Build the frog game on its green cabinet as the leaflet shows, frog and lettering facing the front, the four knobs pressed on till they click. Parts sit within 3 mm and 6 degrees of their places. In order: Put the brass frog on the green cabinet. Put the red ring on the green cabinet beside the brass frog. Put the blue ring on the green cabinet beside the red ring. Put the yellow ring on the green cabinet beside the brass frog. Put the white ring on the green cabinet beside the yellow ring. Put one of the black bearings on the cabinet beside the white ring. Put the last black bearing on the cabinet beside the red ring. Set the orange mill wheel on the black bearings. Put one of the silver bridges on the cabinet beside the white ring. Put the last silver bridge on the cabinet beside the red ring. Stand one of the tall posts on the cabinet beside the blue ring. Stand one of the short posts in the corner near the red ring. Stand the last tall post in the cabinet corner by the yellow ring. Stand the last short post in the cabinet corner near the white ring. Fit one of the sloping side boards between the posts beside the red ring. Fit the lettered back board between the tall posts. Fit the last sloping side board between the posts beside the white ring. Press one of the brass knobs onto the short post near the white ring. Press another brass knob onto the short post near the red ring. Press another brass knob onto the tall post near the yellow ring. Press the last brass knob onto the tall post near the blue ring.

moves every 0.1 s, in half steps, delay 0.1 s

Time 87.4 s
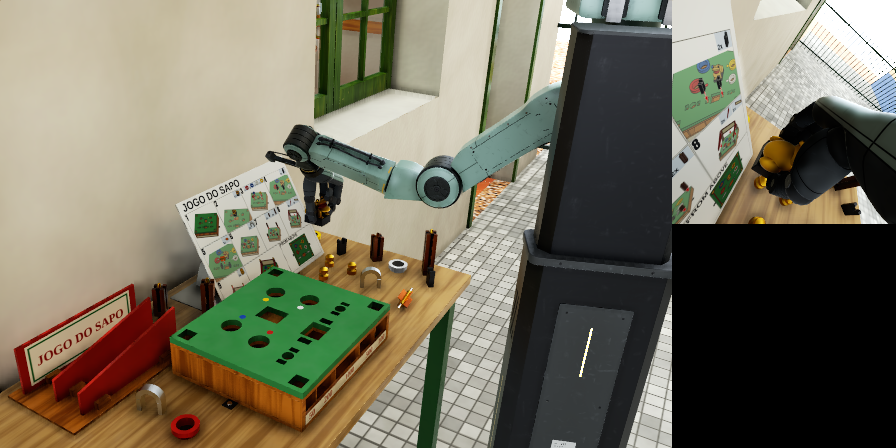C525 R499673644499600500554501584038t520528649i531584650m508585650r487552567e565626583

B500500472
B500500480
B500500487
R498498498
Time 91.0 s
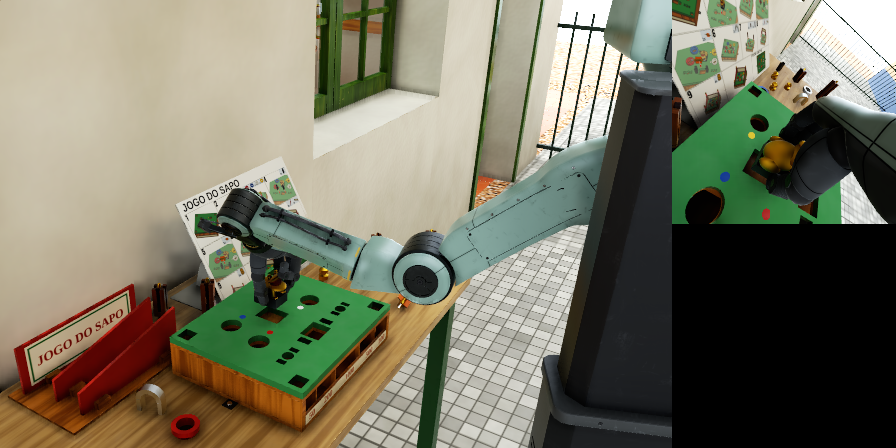C525 R474673539499600500552501586038t520527649i531584650m508584650r487552567e543626481

Rt503532491i498484496
R502506502t503533490m499484494
R504524509
R506536511
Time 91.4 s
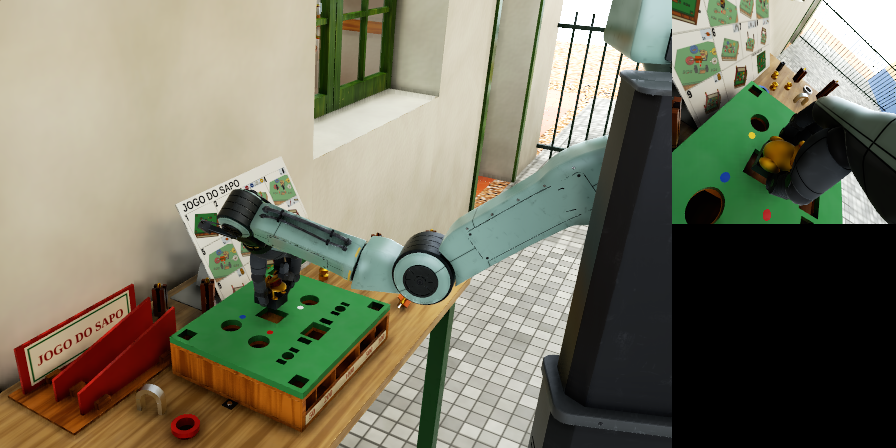C525 R474674540499600500552500586038t520527649i531584650m508584649r487552567e543626482

R503534507
R500524502
R500510498
hold
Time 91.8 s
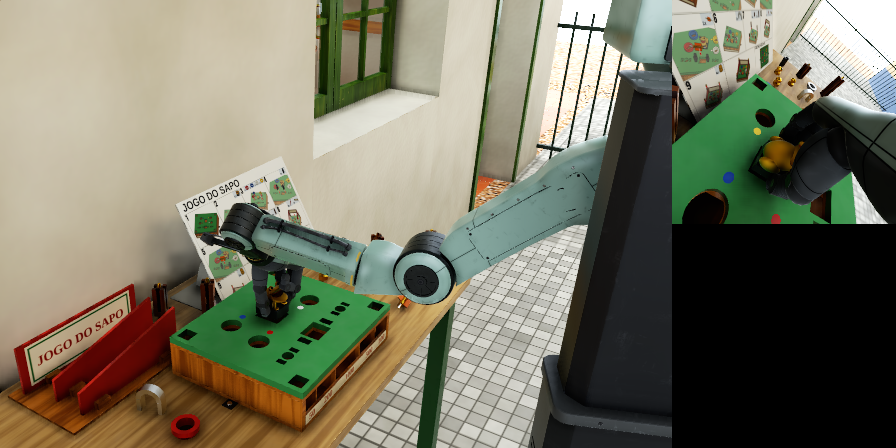C525 R475681541499600500552501586038t520527649i531584650m508584649r487552567e544626482

R502498500
hold
hold
hold
hold
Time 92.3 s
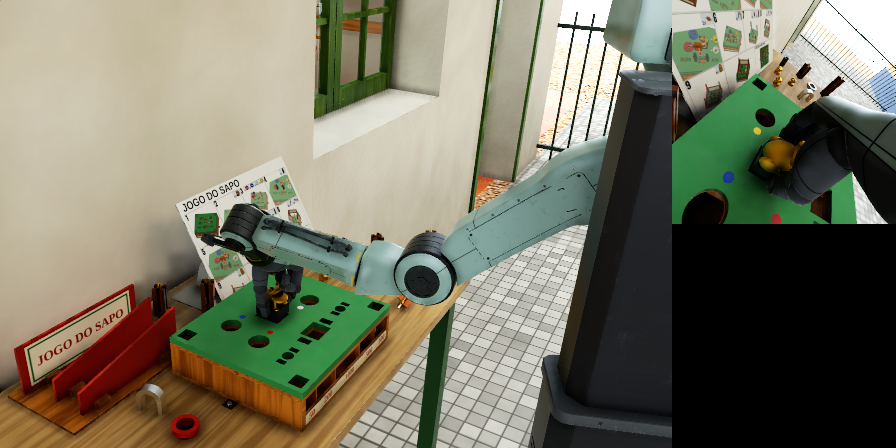C525 R475681541499600500552501586038t520527649i531584650m508584649r487552567e544627482

R500500500500498502500
R500504500
R500508500
R500510498
R500510498
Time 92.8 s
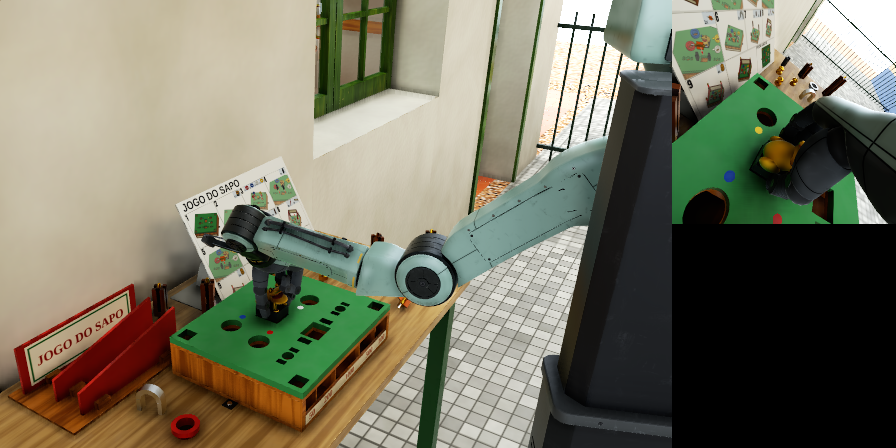C525 R475682541499600499551501586038t520527649i531584650m508584649r487552567e544627482

R502512500
R502510500
R500506500
hold
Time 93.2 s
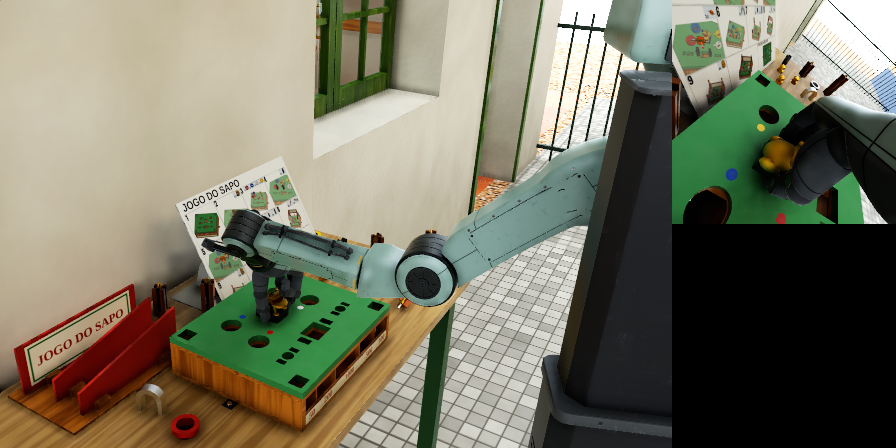C525 R475684541498600500551501586038t520527649i531584650m508584649r487552567e544627482

hold
R500506500t501519496i499491498m500491497
Rt500502500i500499500m500499500
Rt500499500i500501500m500501500
hold
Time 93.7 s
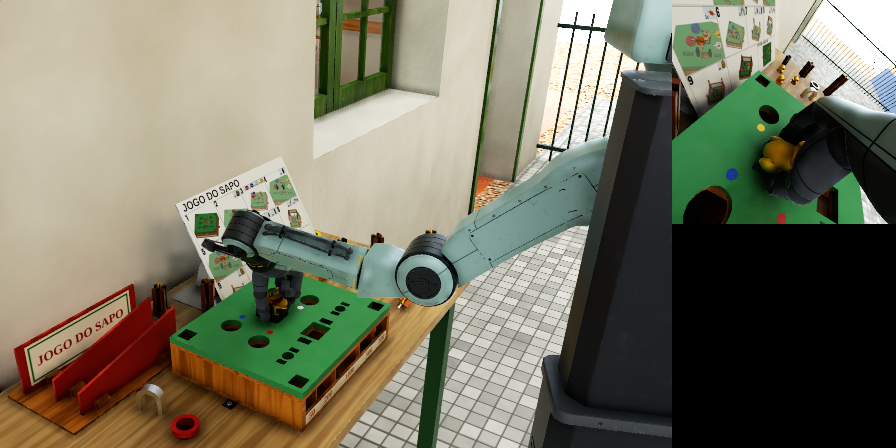C525 R475684541498600500551501586039t520526649i531584650m508584650r487552567e544627482

Rt500500499i500501500m500501500
Rt500499500i500501500m500501500
Rt500496500i500505500m500505500
Rt500492500i500510500m500510500r500498505
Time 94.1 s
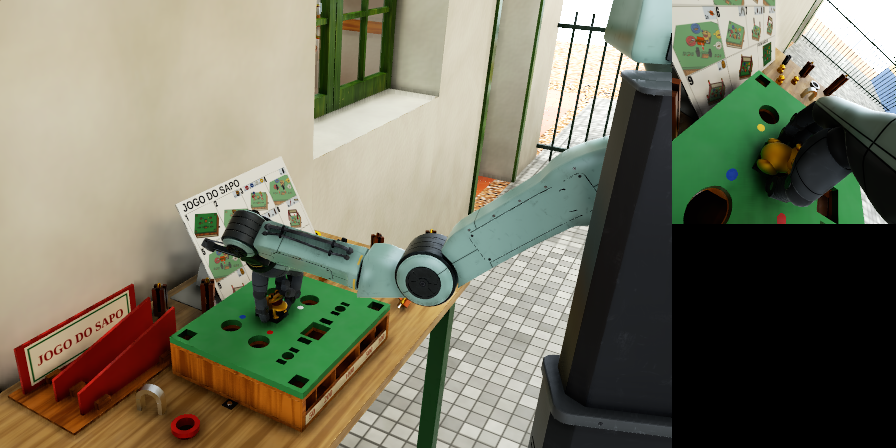C525 R475684541498600500551501586042t520524649i531586650m508586649r487552567e544627482

Rt500490500i500513500m500513500r500499506
Ri500512500m500512500r500499506
Rt500498500i500509500m500509501r500499507
R502502500i500507500m500507501
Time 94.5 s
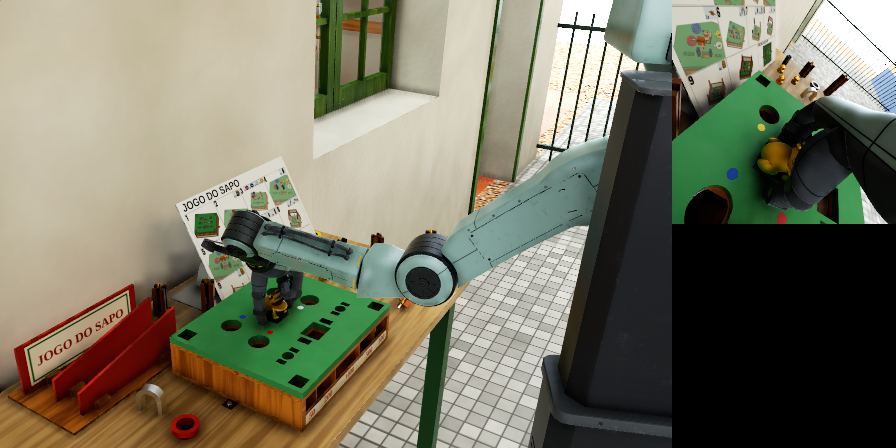C525 R475684541498600500551501586062t520515649i531597650m508597649r487550573e544627482

R502484500t500498500i500508500m500509501r500499505
R502460500t500494500i500505500m500511500
R500430500t500490500i500505500m500507500
R500412498500496498500i500502500m500501500
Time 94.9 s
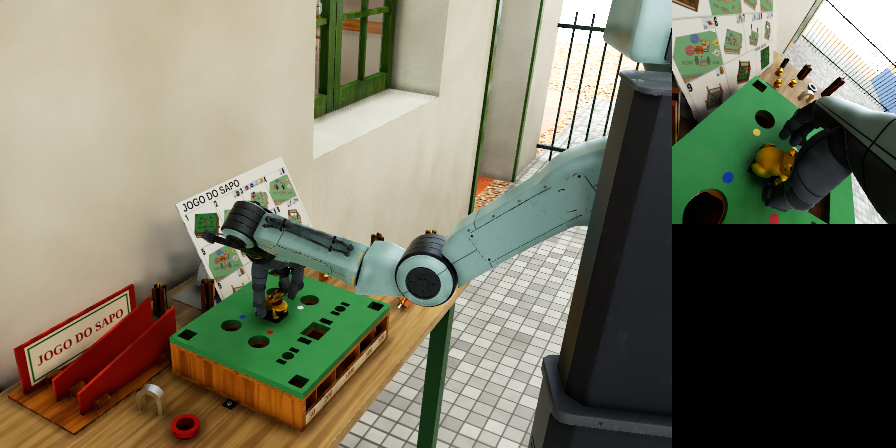C525 R475678541498600500551501586077t519512649i531606650m508609650r487549579e544627482

R494416487500474498500i500501500
R489430473500452500500t500498500m500497500
R480456455500442500500
R472478437500438498500
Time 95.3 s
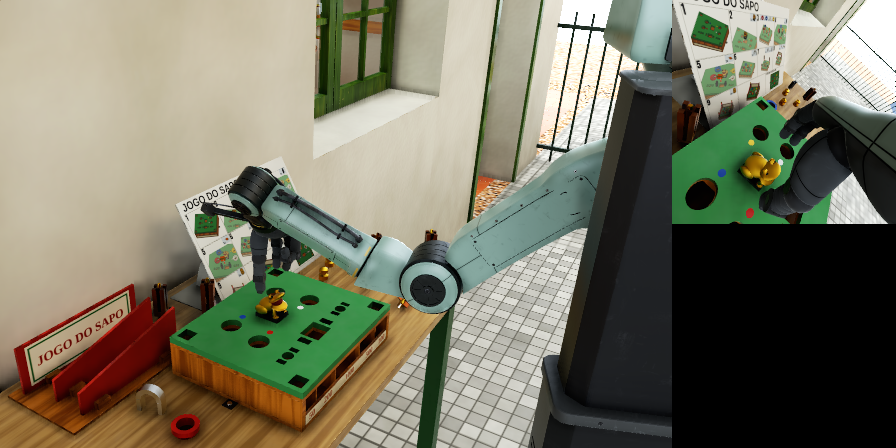C525 R473660537498600500529501596083t519506649i531608650m508608650r487549580e546629480

R472494437500446498500
R476500446500458500500
R485502464500470500500
R490504478500480500500
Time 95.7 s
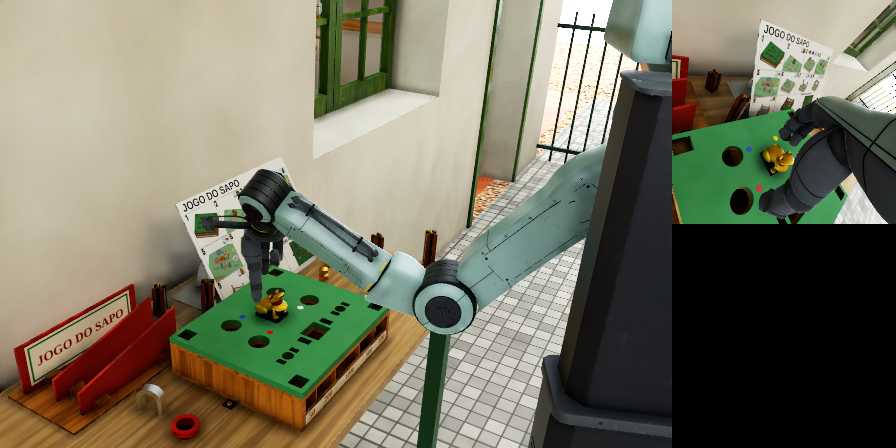C525 R468658524500600500491500600083t519505649i531608650m508607650r487549580e551635474

R496502489498490502500
hold
R500502500500500500500
hold
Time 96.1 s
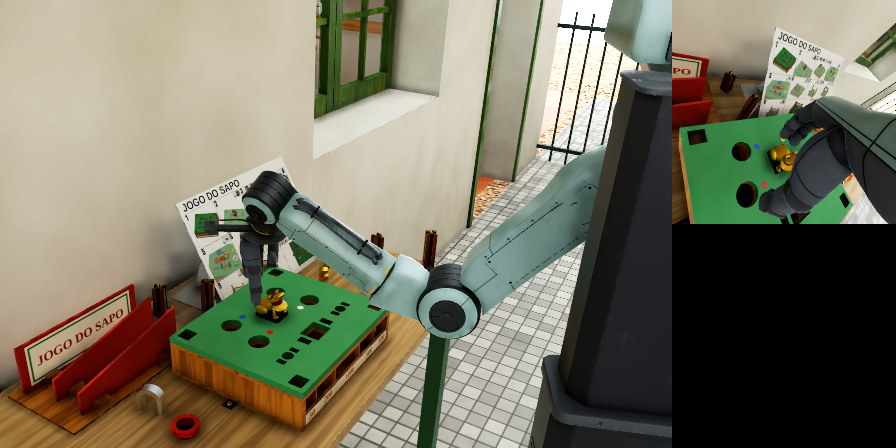C525 R467658522499600499485501599083t519505649i531608650m508607650r487549580e552636473

hold
R500502500 B504500503
B512500509
B521500515
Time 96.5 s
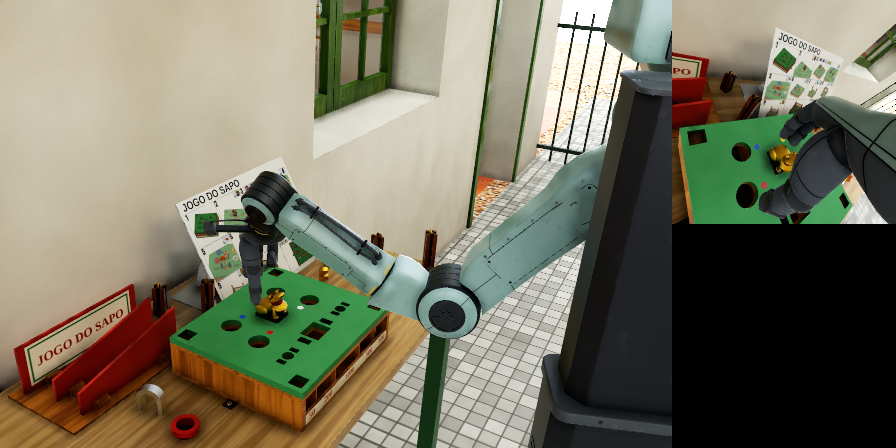C525 R466658522500600500484500599083t519505649i531608650m508607650r487549580e552636473

B530501521
R499504504 B538501527
B545501531
B550502535
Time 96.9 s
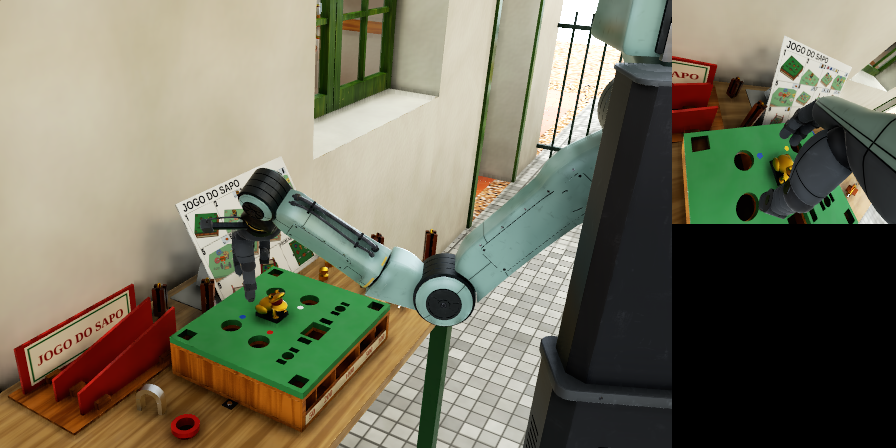C525 R463658525500600500478500598083t519505649i531608650m508607650r487549580e551636482

B554502540
B557502540
B559502541
B560503543
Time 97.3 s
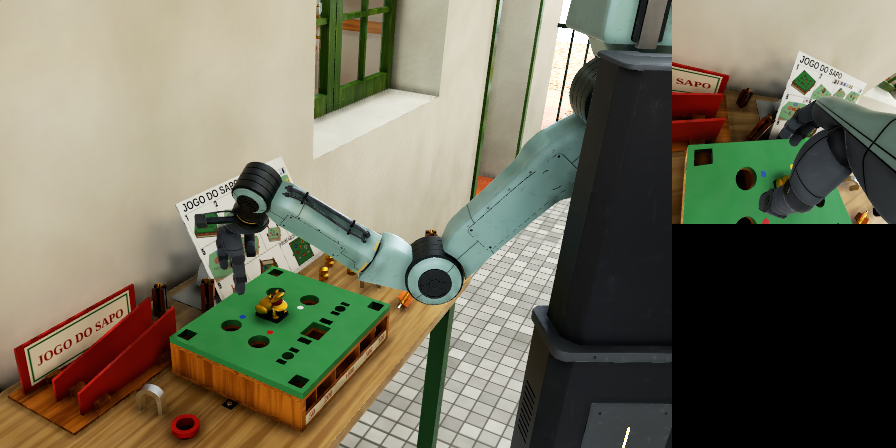C525 R455658532500600500465500594083t519505649i531608650m508607650r487549580e549636498

B559503542
B556502538
B552502535
B546502534
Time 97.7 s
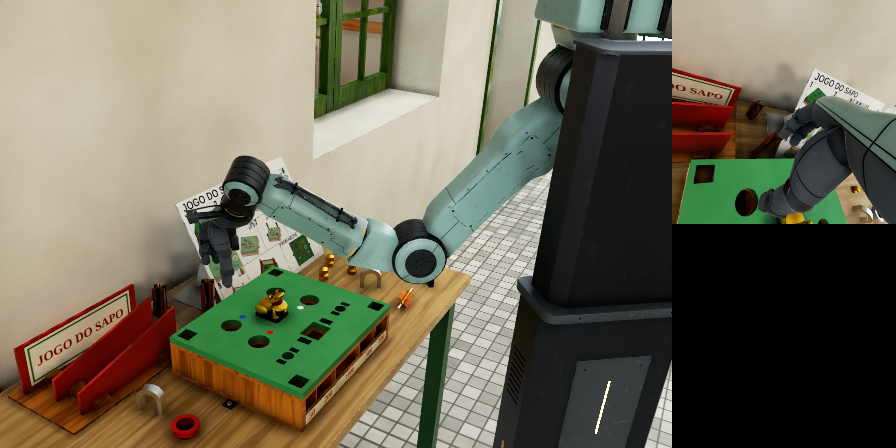C525 R446658538500600499454500589083t519505649i531608650m508607650r487549580e544636516

B540502529
B533501522
B525501516
R502502501 B516501511
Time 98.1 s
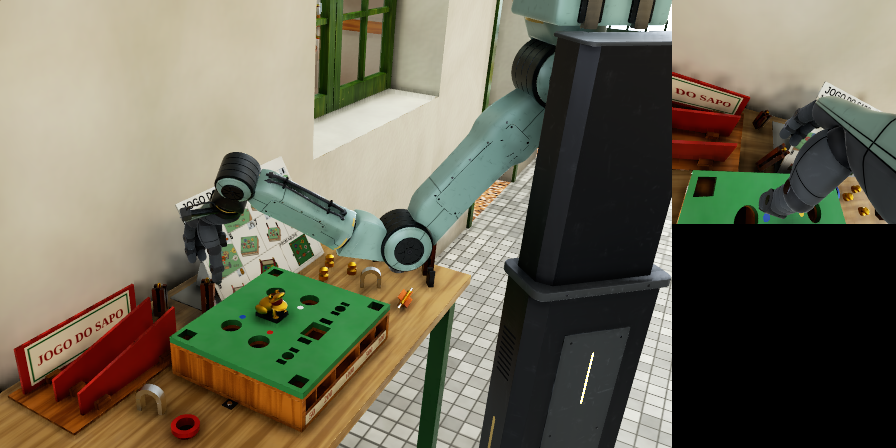C525 R440658540500600499446500584083t519505649i531608650m508607650r487549580e539636528

B507501505
R502500497
hold
hold
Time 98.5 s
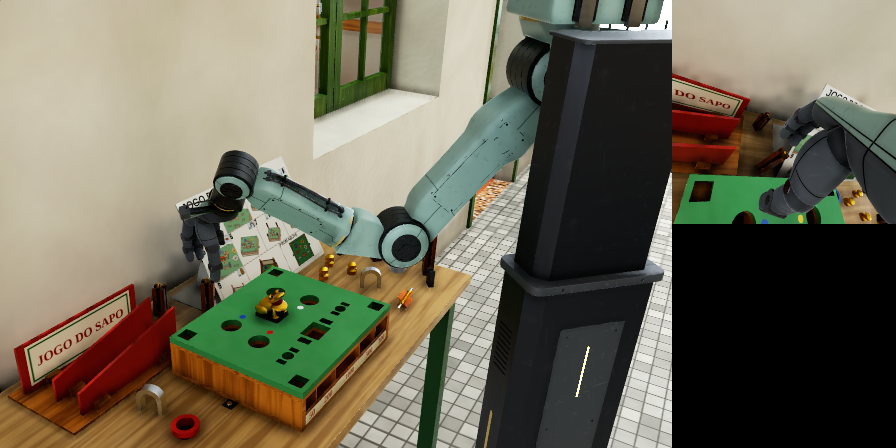C525 R439658541500600499445500584083t519505649i531608650m508607650r487549580e537636531

hold
hold
hold
hold
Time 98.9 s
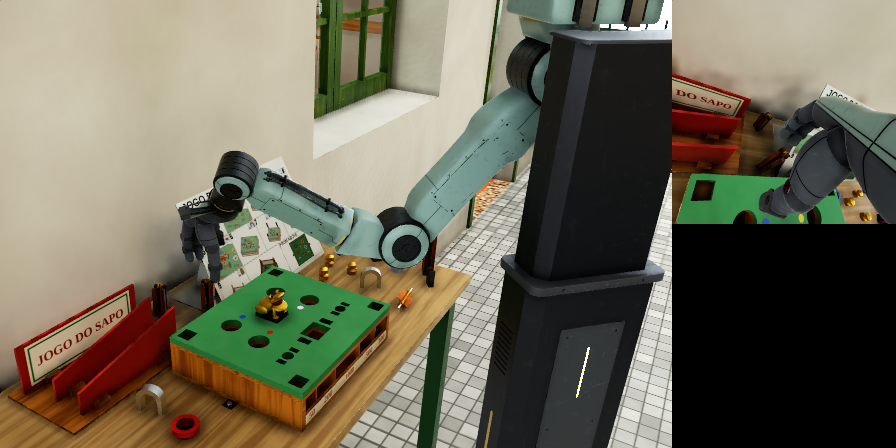C525 R439658541500600499445500584083t519505649i531608650m508607650r487549580e537636530

R501502486500490500500
R501502471500478500500
R501502454500466500500
R500502438500458500500
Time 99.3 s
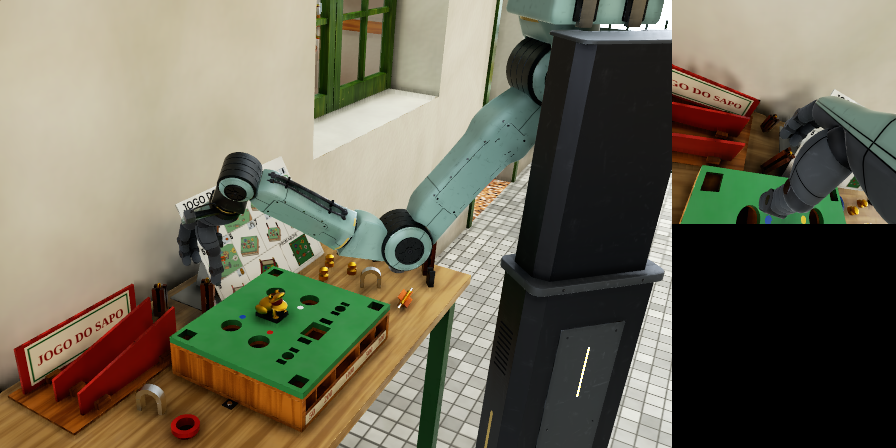C525 R439658536500600500436500577083t519505649i531608650m508607650r487549580e539637530

R503502428500450500500
R502502422500444500500
R500500421499442502500
R501502420499442502500
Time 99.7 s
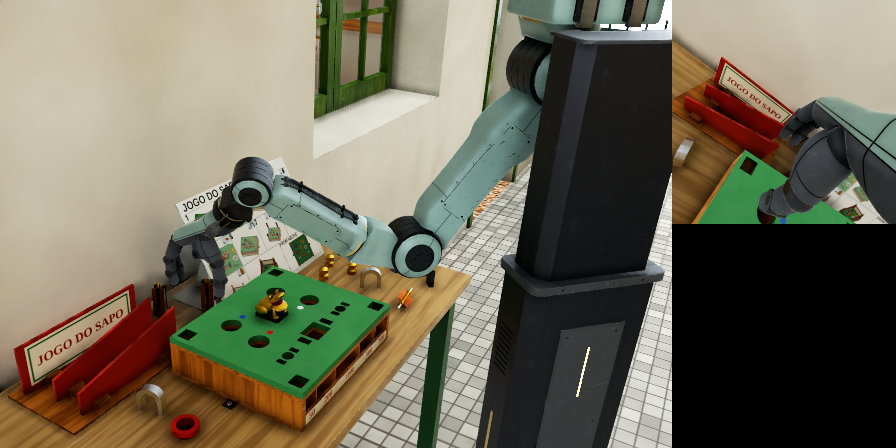C525 R439658520500600500411500546083t519505649i531608650m508607650r487549580e543640528

R501506420500442500500
R501508420498442499500
R502514422497442500500
R500524424497442500500
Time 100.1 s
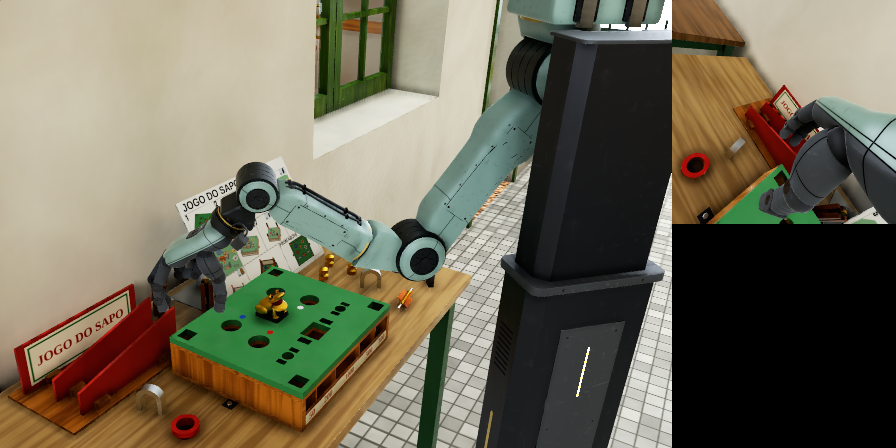C525 R440659502500600501400500502083t519505649i531608650m508607650r487549580e544640526

R501536430497442500500
R501546434497442500500
R500558446498442499500
R499568457500442500500
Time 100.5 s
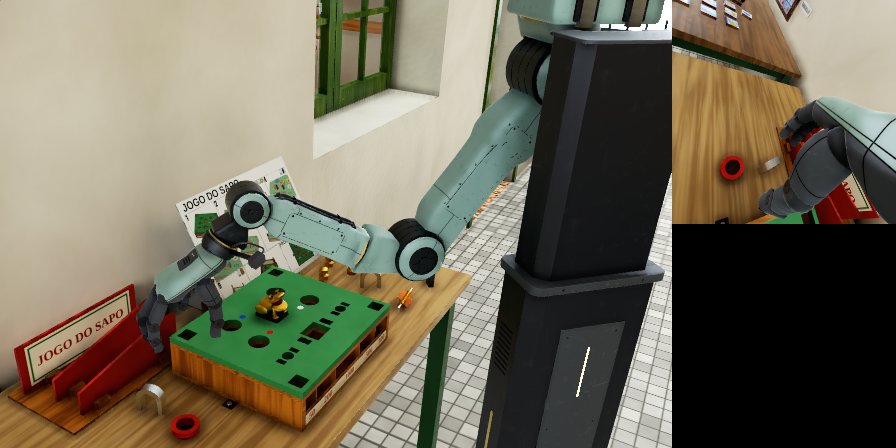C525 R440668486500600501409500459083t519505649i531608650m508607650r487549580e544640525

R499576470497442500500
R500576480497444500500
R500568490497452500500
R500556497497464500500
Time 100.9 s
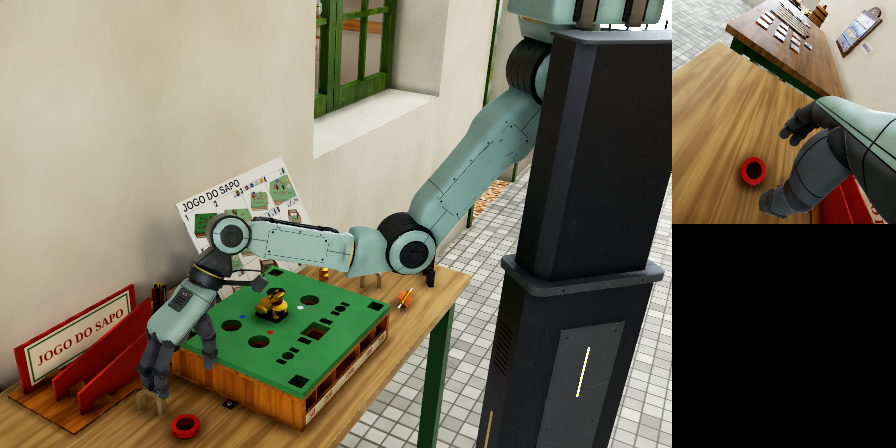C525 R440683480500600501435501424083t519505649i531608650m508607650r487549580e539637526

R500540500497476500500
R502528501499488502500
R502516501500496500500
hold
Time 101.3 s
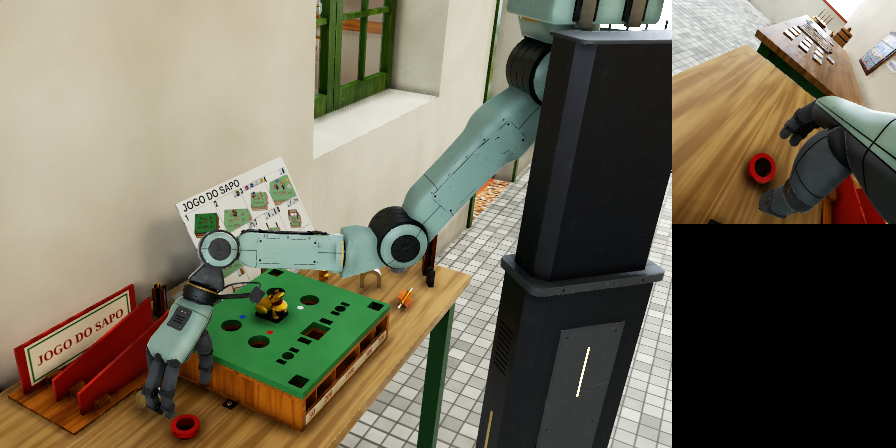C525 R440691480500600500448500415083t519505649i531608650m508607650r487549580e536634527

R500502500500500500500
R500502500
R500504500t500501500i500497500m500498500
R498514496t500505500i500494500m500495500
R496528492t500508500i500491500m500492500
R495542486500498500500t500511500i500490500m500490500
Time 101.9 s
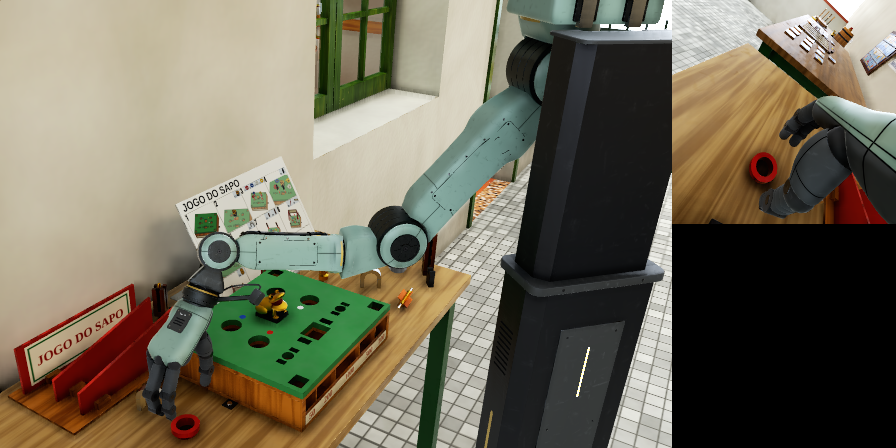C525 R440692480500600500448500415082t519505649i531606650m508606650r487549580e535634527

R495552486t500511500i500489500m500489500
R496548492t500510500i500489500m500488500
R500538497t500509500i500489500m500488500
R500526500t500509500i500495500m500495500
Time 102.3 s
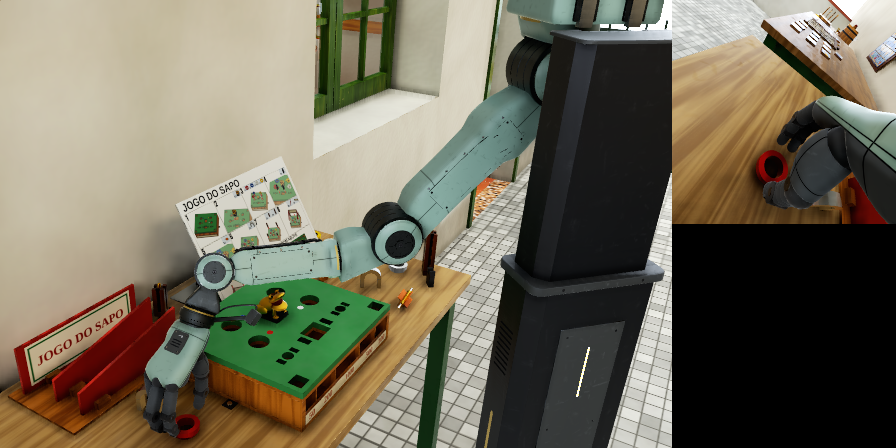C525 R439702477500600500449500414054t520519649i531592650m508592650r487549580e532631525

R500518500t500508500i500496500m500495500
Rt500503499i500498500m500498499
Rt502512498i499493499m500493498r500500497
R500506500t502521495i499488498m500489496
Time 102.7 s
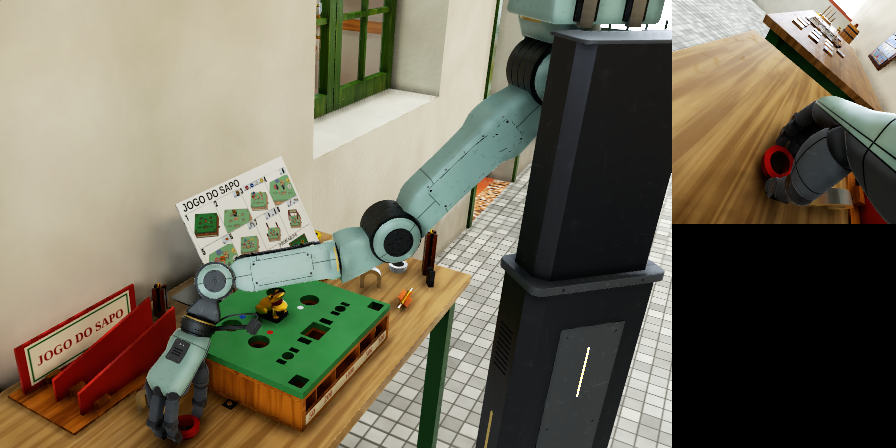C525 R439706477500600500449500414045t519523649i531588650m508587650r487549580e532631525

Rt502524494i499487497m500488496r500500496
Rt502526494i499485497m500487496r500500497
Rr500500497
Rr500500497
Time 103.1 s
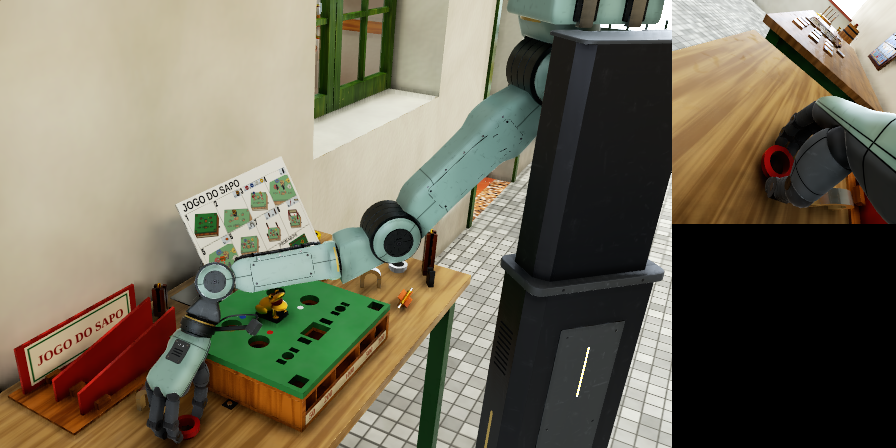C525 R439706477500600500449500414043t520524648i531586650m508585649r487549576e532631525

Ri498486497r500500497
Rr500501497
hold
R500500500r500501497
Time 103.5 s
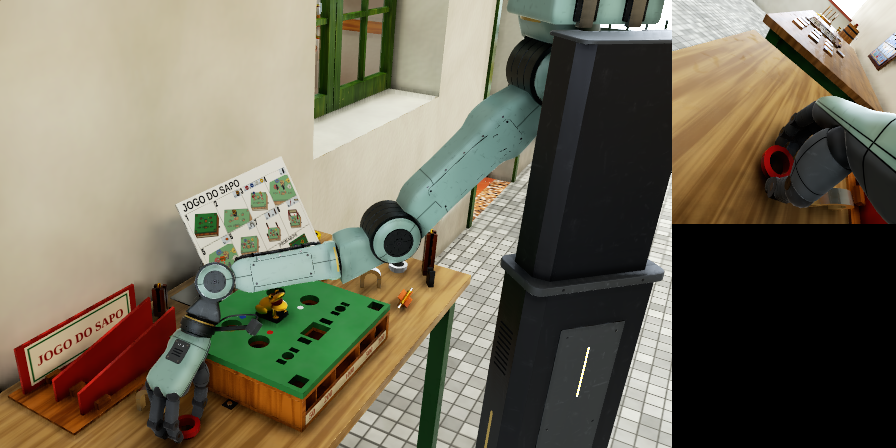C525 R439706477500600500449500414043t520524649i531586650m509585649r487549572e532631525

R500482500
R499458502500502500500
R504436508500506500500t503526494r500501498
R512424514500508500500
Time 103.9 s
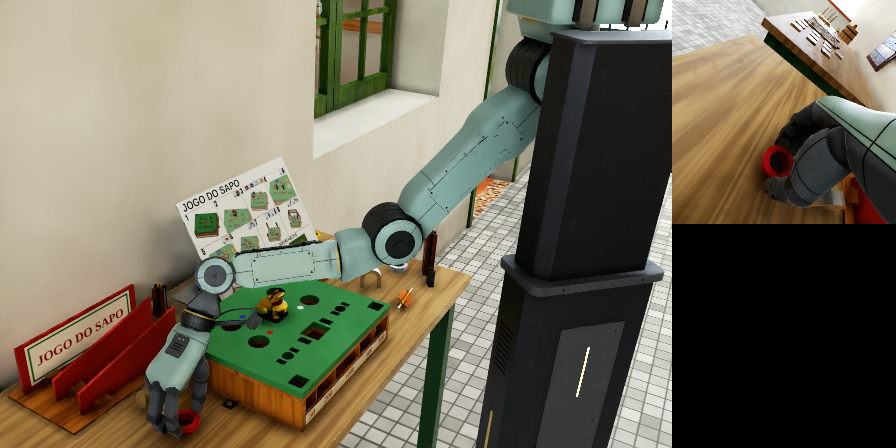C525 R439701477500600500448500415043t520524649i531586650m509585649r487550569e533632525

R520426527500510500500
R531436542501510498500
R540446554501510498500
R552460572500512497500
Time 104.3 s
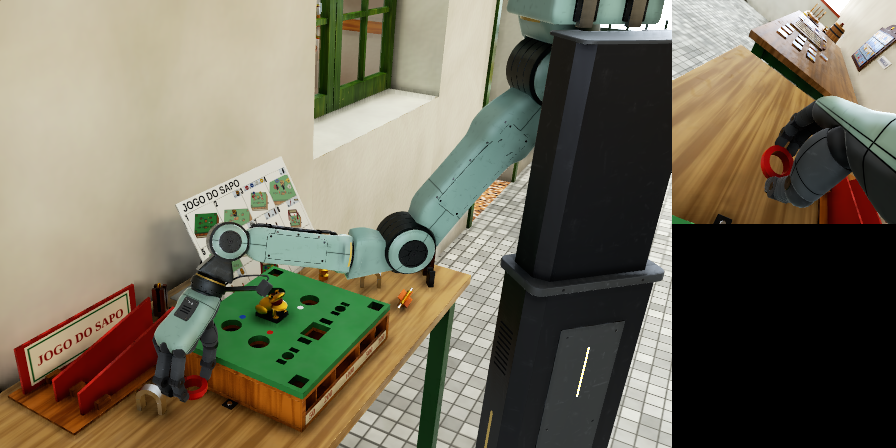C525 R443685483499600500442500418043t520523649i531586650m509585649r487551567e541638528

R565478591500514497500
R574492600501514498500
R575500601501514498500
R565504588501512498500
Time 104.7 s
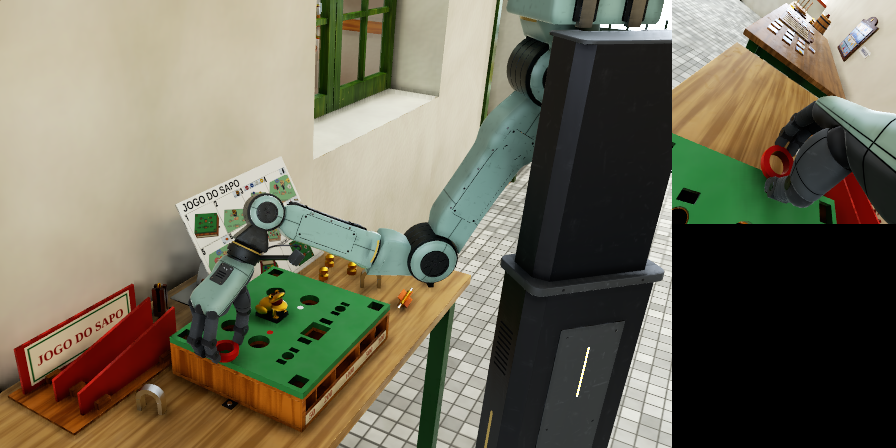C525 R457679501499600500434499425043t520523649i531586650m509585649r487551567e555648536

R551506569502510497500
R530514541501506496500
R513524517
R504520505501500498500
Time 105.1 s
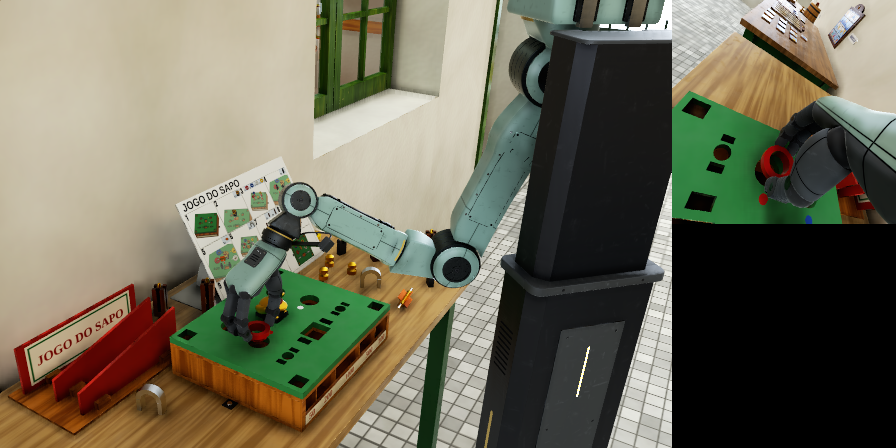C525 R468679516500600500428499430043t520523649i531586650m509585649r487551567e567652541

R500510500
hold
R500502500
hold
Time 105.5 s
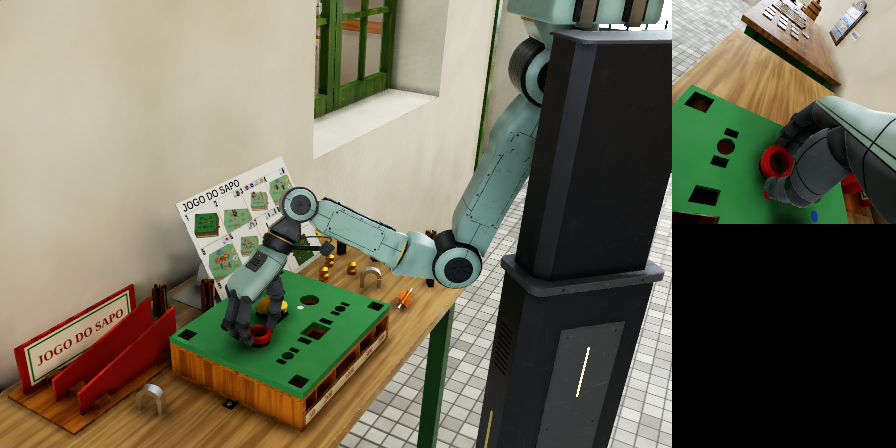C525 R468682517500600500428500430043t520523649i531586650m509585649r487551567e568653541

R497508498
R496512495
R503510500
R507506507
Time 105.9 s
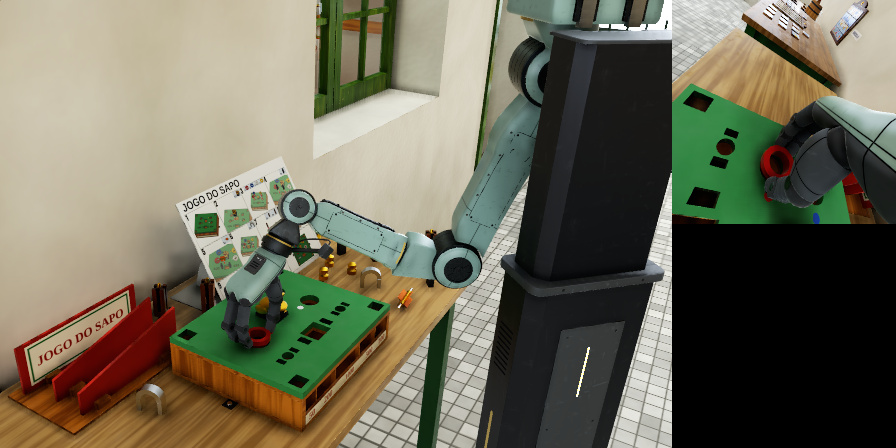C525 R468683516500600500429500430043t520523649i531586650m508585649r487551567e568653541

R500506510
R490504507
R494506501
R505506494502502501500t500526494i498485496m499489497r500501500
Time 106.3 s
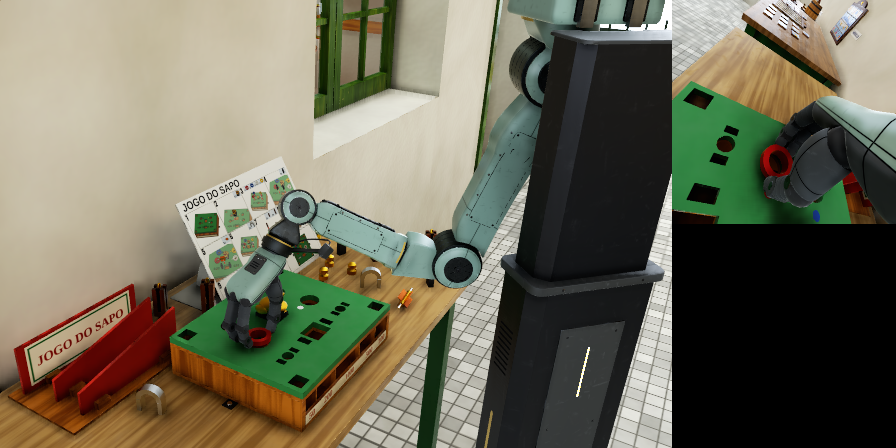C525 R468684517501600500429500430042t522523649i532586650m509584649r487551567e568653541

R507504493
hold
R502500497
hold
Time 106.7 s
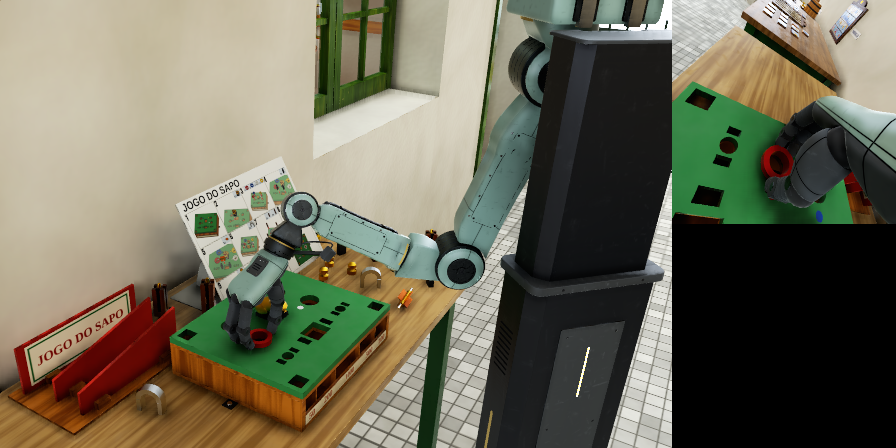C525 R469684516500600501428500431042t520524649i531586650m508584650r487552567e569653541

R501502498t502521496i498488498m500491498
R499502502t501508499i499496499m500497499
R495502504t501500500i500501500m500501500
Rt500499500
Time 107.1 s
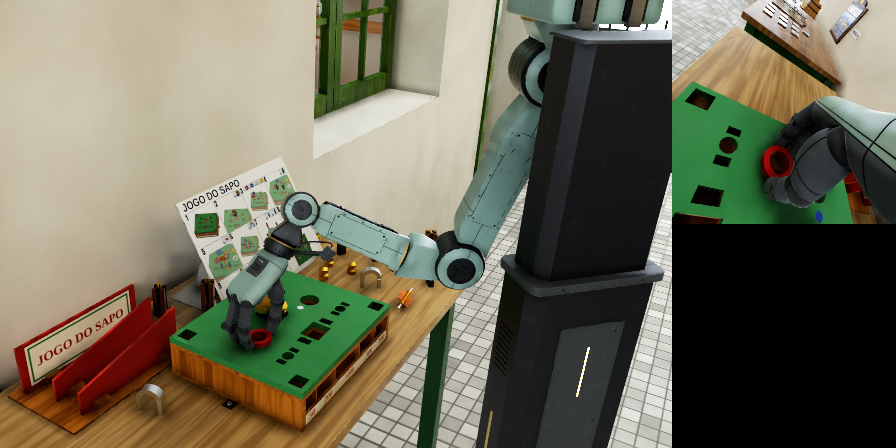C525 R469684517500600501428500431044t520523649i531586650m508585650r487552567e569653541

Ri500501500
Rt499500500m500501500
Rt500498500i500502500m500503500
Rt500495500i500506500m500509500r500499503
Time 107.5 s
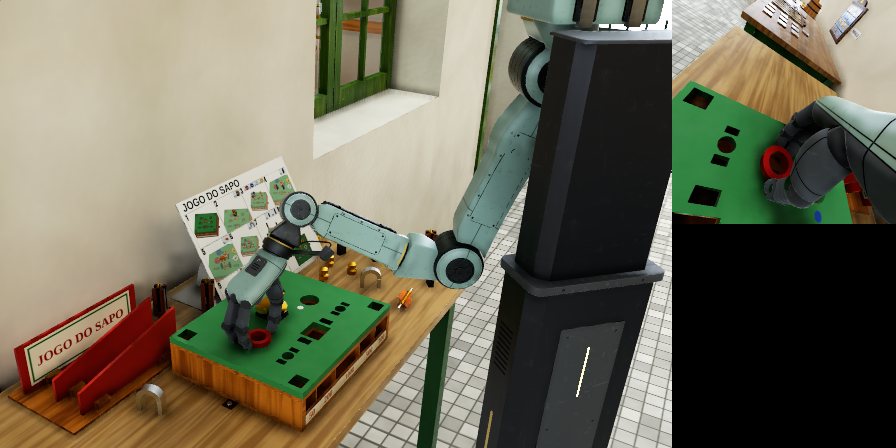C525 R468684517500600501428500431047t520521649i531588650m508586650r487552567e569653541

Rm500508500r500499506
Rt500498500m500505500r500499506
R500500500t500501500i500501500r500499507
R499484502t500499500i500503500m500503500r500499506
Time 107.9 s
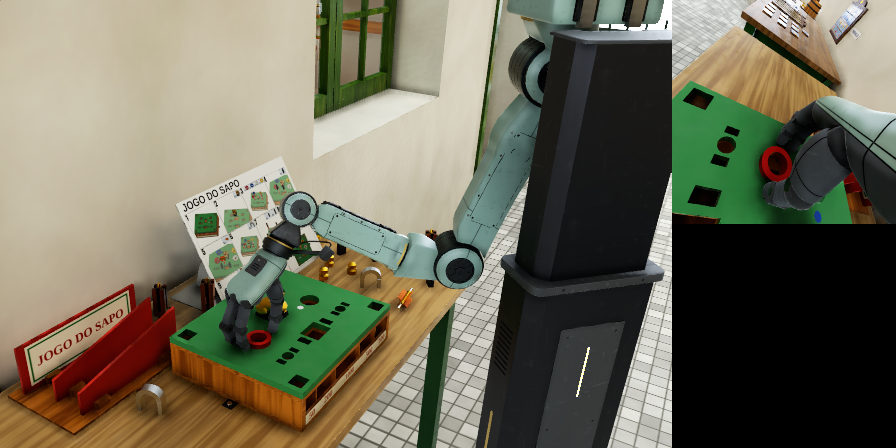C525 R468684517500600501428500431058t520517649i531593650m508594650r487551572e569653541

R498460503500498500500t500495500i500507500m500506500r500498505
R492434511499496502500t500491500i500510500m500509500
R481418523499496502500t500489500i500511500m500510500r500499502
R462420546499494504500
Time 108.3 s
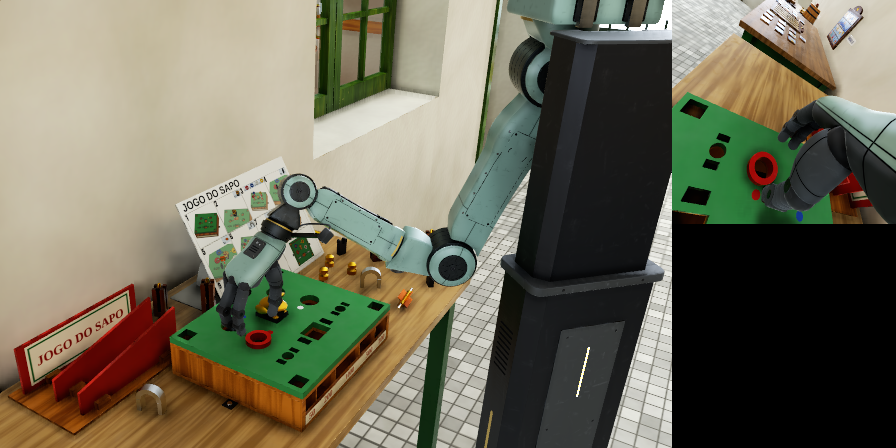C525 R467673519499600500429499429071t520511649i531602650m508601650r487549579e565652541

R444430571500494507500
R436452589501494508500m500502500
R436472602500496510500
R444486612502496511500
